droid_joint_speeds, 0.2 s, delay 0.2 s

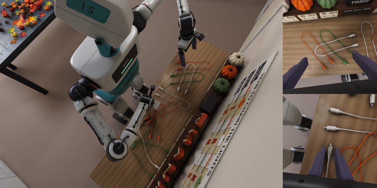R joints 86 26 -114 123 70 -56 8, 301 -16 23, -1 25 -97, 100 5 0, 25. L joints 139 79 -127 136 92 -83 55, 368 310 218, 26 0 -97, 0 -100 0, 128. Torso joints 381. Base. Camera 482 -269 1123, -24 23 -94, 84 53 -9

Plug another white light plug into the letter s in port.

[0.00, 0.00, 0.00, 0.00, 0.00, 0.00, -0.01, 1.00, 0.00, 0.00, 0.00, 0.00, 0.00, 0.00, 0.00, 0.00, 0.000, 0.000, 0.000, 0.00]
